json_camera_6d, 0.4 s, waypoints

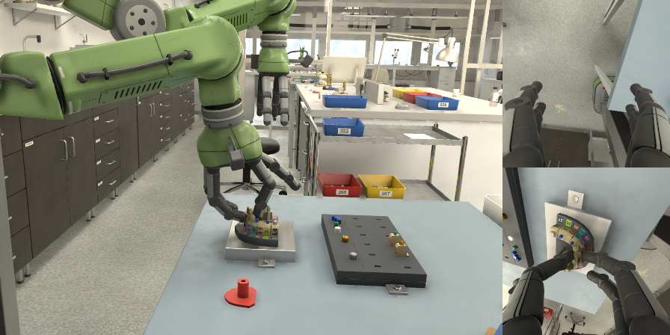R -18 67 756, 14 89 44, -97 22 -14, 8, tips 18 -23 147, 18 1 142, -18 8 146, -18 -99 132. L 46 -120 1099, -2 97 24, 9 24 -97, 126, tips 18 74 147, 18 -74 147, -18 -74 147, -18 74 147. Base. Camera 298, 2 -97 -24
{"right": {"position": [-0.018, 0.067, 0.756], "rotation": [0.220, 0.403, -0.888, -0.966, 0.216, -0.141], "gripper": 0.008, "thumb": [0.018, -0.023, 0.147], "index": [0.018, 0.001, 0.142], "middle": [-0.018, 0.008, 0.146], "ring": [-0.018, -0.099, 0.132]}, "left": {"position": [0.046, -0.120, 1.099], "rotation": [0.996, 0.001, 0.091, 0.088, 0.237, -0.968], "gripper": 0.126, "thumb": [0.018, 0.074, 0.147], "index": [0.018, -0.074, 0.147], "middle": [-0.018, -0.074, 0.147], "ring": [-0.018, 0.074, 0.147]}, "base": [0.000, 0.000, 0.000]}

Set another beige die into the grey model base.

{"right": {"position": [-0.019, 0.073, 0.757], "rotation": [0.229, 0.409, -0.883, -0.957, 0.262, -0.126], "gripper": 0.000, "thumb": [0.018, -0.012, 0.143], "index": [0.018, -0.010, 0.136], "middle": [-0.018, 0.008, 0.146], "ring": [-0.018, -0.099, 0.132]}, "left": {"position": [0.046, -0.120, 1.099], "rotation": [0.996, 0.001, 0.091, 0.088, 0.237, -0.967], "gripper": 0.126, "thumb": [0.018, 0.074, 0.147], "index": [0.018, -0.074, 0.147], "middle": [-0.018, -0.074, 0.147], "ring": [-0.018, 0.074, 0.147]}, "base": [0.000, 0.000, 0.000]}
